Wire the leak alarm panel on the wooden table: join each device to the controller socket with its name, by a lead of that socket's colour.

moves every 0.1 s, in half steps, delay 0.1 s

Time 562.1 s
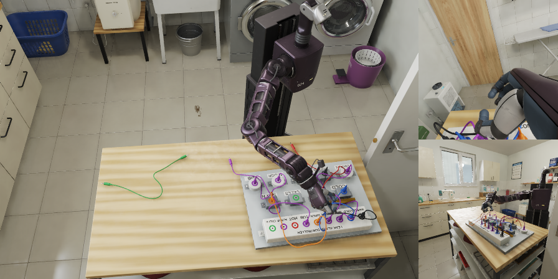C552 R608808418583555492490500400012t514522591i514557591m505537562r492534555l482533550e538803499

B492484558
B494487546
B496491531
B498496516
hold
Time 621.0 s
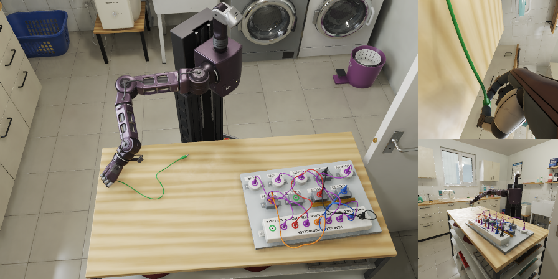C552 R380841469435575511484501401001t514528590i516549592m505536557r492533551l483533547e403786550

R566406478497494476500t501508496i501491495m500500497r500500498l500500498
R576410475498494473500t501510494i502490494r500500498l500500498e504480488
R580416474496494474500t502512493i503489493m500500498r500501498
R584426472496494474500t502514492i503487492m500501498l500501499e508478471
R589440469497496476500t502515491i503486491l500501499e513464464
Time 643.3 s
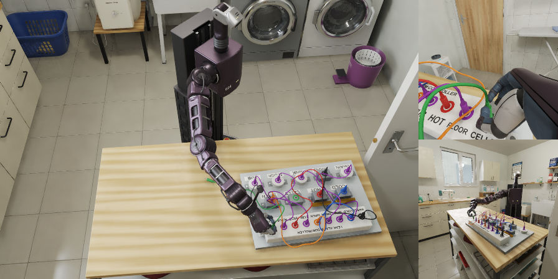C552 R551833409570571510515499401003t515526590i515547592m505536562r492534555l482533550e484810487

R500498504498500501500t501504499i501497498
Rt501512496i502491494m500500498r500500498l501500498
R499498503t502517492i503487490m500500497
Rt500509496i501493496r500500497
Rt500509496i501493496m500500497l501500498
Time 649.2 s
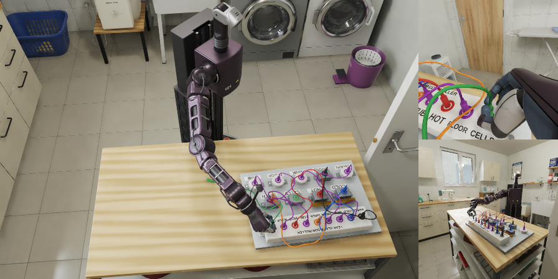C552 R551833410570571510515498401000t515532589i517540590m505537555r492534550l482533545e482810487

R496516500t502514492i503488492m500500498r500501498
R497520502t502516491i503487490m500501498l500501499
R498526501t502517490i503486489r500501499
R497532499
R497534499
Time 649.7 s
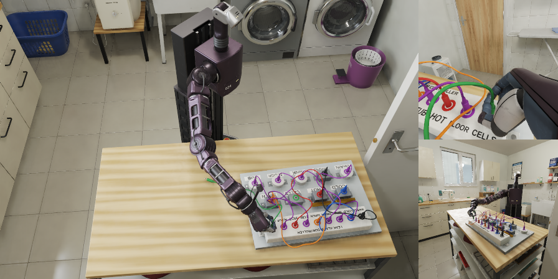C552 R551833410571570509515497401000t515532589i517540590m505538553r492535548l482535543e483811487

hold
Rr499501499
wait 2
R497514499t502515491i503488491m500500501r500500501
R497500499t500507497i500498497m500499504l501499503
R496496498t499496500i498509501m500498507r500499504l501497504
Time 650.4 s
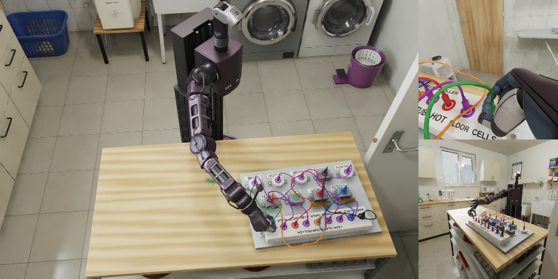C552 R551833410570571509515497401000t515532589i517540590m505538553r491536547l482535543e483811487

Rt499492501i498514502m500499504r500498504l500499504
Ri498513502m500500502
R498496504t499494501m500500502r500500502l500500501
R499494503i500502500m500500504r500500502l500500501
Rt500499500l500500501
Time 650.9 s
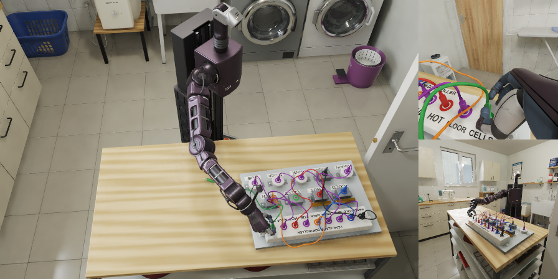C552 R550833410570571509515499401008t515525590i515555592m506536559r491534552l482533547e482811487

Rt500501500i500499500r500500502l500500501
Rl501500501
Rr500500502l501500501
hold
Rl500500501
R499498503t500504500i501495500
R496498500
R496496500i500495500
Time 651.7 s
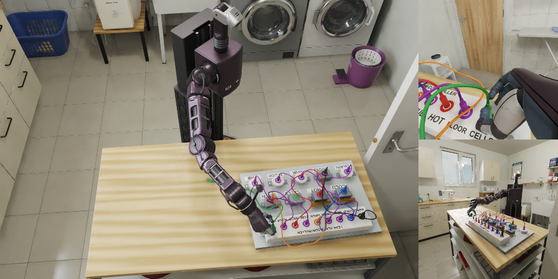C552 R550833409570571510515498401006t514525590i515553592m506536562r491534555l482533550e483810487

Rt500497500i500495500
Rt500497500i500495500
Ri501495500
Rt500499500i500499500
Rt501506498i501496497m500500499r500500499l501500499
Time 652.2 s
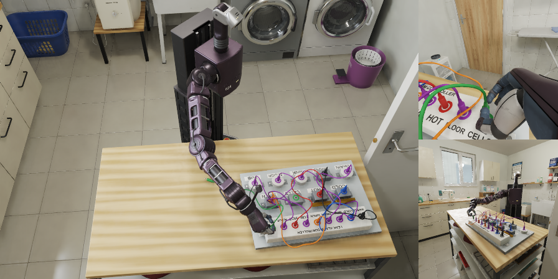C552 R550832409570571510515498401003t514525591i516545592m506536562r491534555l482533550e483810487

Rt501513494i502490493m500500498r500500498l501500498
Rt502518491i503486489m500500497
Rt502515492i503487491m500500497r500500498l500500498
Rt502516492i503486491m500500497r500500498l500500498
R500500504t502517491i503485490m500500497r500500498
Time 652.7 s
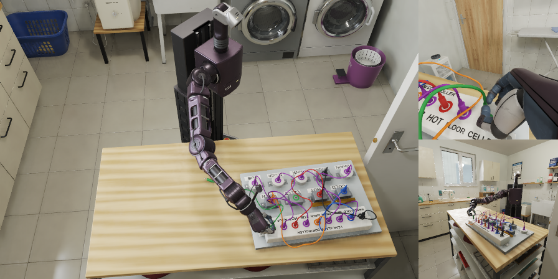C552 R550832409570571510515499401000t515528590i516544591m506536559r491534553l482533548e482810487

R501500506r500500498l501500498
R503506505t502519488i504483487m500500497r500500498
R502510503t502517490i503486489r500500498l500501498
R502512503m500500498r500500498l500500498
R503512505m500501498r500501498l500500498
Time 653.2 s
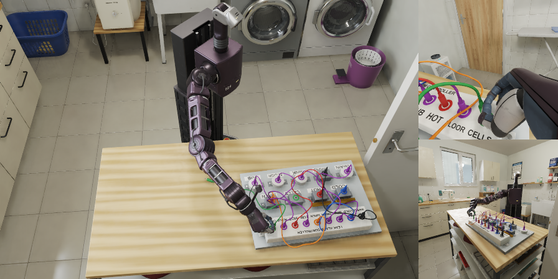C552 R549833409570571509515499401000t515532589i517540590m506537555r492534550l482533545e482811487

R505514504i503486489r500501498l500501499
R507518503l500501499
R509520504r500501499
R509524504t502517490l500501499
R509524504r500501499
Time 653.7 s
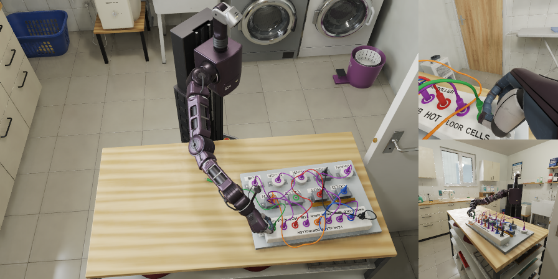C552 R549834409570570509515498401000t515532589i517540590m506537553r492535548l482534543e482811487

hold
R510506505
hold
R511502507
hold
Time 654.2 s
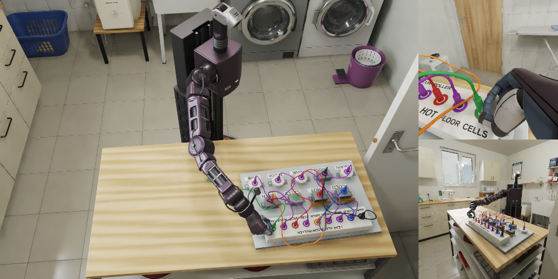C552 R548837409570571509515498401000t515533589i517541590m506537553r492536547l482535542e482812487

R512500504t502515491i503488491l500500501
R513498506t501506496i501498496m500499504r500498502l501498502
R511496507t500496500i499509501m500499507r500498506l501497504
R511496507t500492502i498513502m499499508r500499505l501498506
R509492506t500491503i497513503r500500503
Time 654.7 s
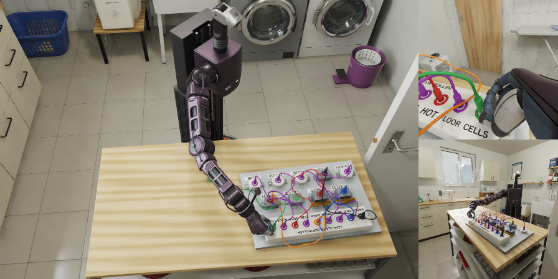C552 R549837409570571509515499401000t514533588i517543589m506536557r492534549l482533544e482812487

R509486506t501490504i498507501m500500503r500500502
R510480505t502491504
R510476505t503493503r500500502l500500501
R503482505t501500500
Rt500502499i500499500r500500502
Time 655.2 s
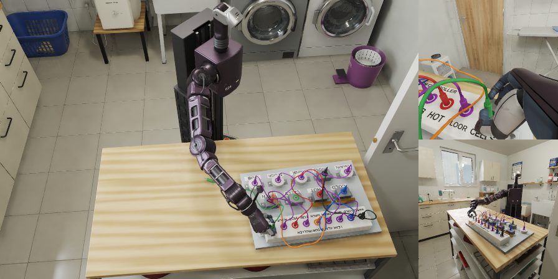C552 R551834410570571510515499401011t515522591i514555592m505536562r492534554l482533549e483811487

Rt499503499
R499496503
hold
hold
R499498503
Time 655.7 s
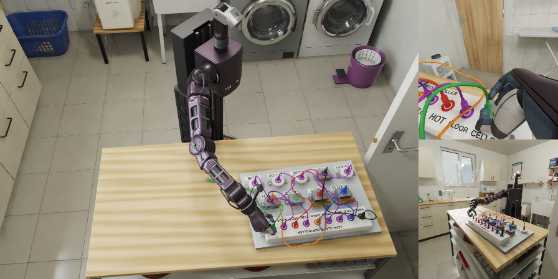C552 R551833410570571510515499401008t514524590i515554592m506536562r492534556l482533550e483811487

R499502503
R501506502
R504510502
R503512501
R501510502
hold
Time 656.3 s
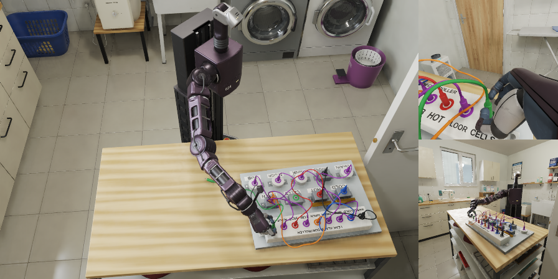C552 R551835409570571510515498401008t514525590i515554592m506536562r492534556l482533550e484811487

hold
hold
R501496502t500503500i500495500
hold
Rt500499500i501495500
Ri501495500
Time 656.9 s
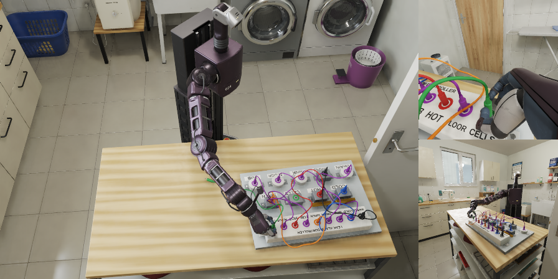C552 R551835409570571510515498401005t514526591i515551592m506536562r492534556l482533550e484811487

Ri500495500
Ri500495500
Rt500501499i500499499
Rt501510496i501493495m500500499r500500499l500500499
Rt502518492i503487490m500500497r500500497l500500498
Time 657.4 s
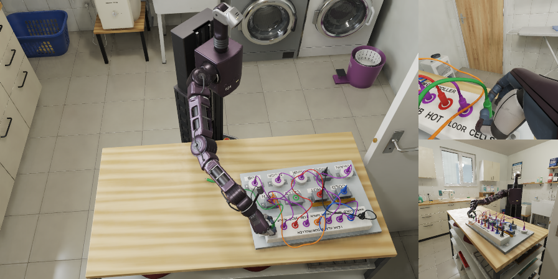C552 R551835409570571510515498401004t514524591i516546592m506536562r492534556l482533550e484811487

Rt503522488i504482486
Rt503518490i504484488m500500497l501500498
Rt502514493i503487492m500500497r500500498l501501498
Rt501509497i502491496r500500498
Ri502491495m500500497r500500498l500500498
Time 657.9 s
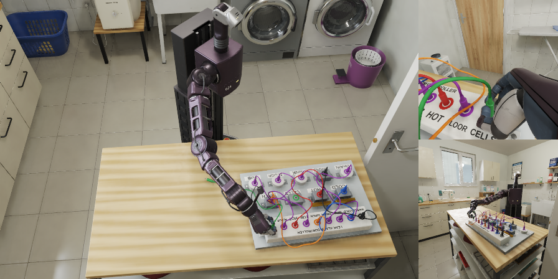C552 R551835409570571510515499401000t515528589i516544591m506536558r492534552l483533547e484811487

Rt501509496r500500498l500500498
Rm500500497r500500498
Rr500500498l500500498
hold
Rm500501499r499501498l500501499
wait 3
